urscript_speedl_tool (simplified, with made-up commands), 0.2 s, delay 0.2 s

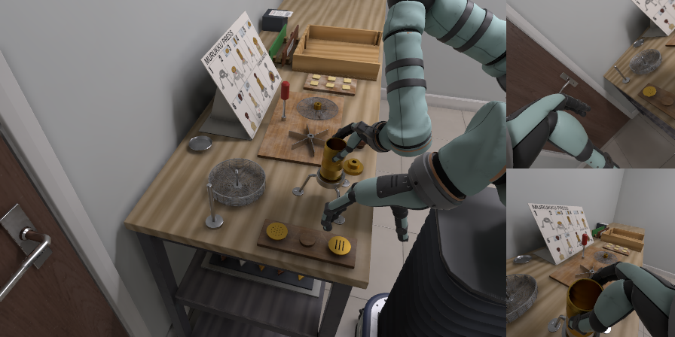R 192 539 647, -60 80 9, 15 0 99, 47, tips 13 8 105, 20 67 106, 6 68 106. L 150 390 299, 0 100 0, 96 0 -28, 81, tips 13 10 103, 18 -89 104, 3 -90 105. Base. Camera 709, -1 68 73, 100 2 0

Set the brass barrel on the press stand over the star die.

right: speedl(in_tool([-0.013, 0.000, 0.016, 0.00, 0.00, 0.00]), a=5)
right: rq_move(152)
right: set_thumb([0.000, 0.000, 0.000])
right: set_index([0.000, 0.000, 0.000])
right: set_middle([0.000, 0.000, 0.000])
left: speedl(in_tool([0.000, 0.000, 0.000, 0.00, 0.00, 0.00]), a=5)
left: rq_move(0)
left: set_thumb([0.000, 0.000, 0.000])
left: set_index([0.000, 0.000, 0.000])
left: set_middle([0.000, 0.000, 0.000])
set_base([0.000, 0.000, 0.00])
